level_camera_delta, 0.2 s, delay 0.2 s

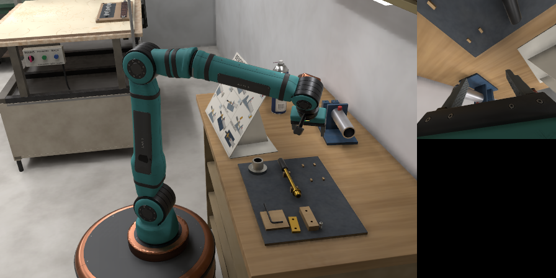R 328 735 1341, 18 86 48, -95 3 31, 83. Base. Camera 863, -2 49 87, 100 3 0

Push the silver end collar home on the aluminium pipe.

R407523451524502493501 B500500500
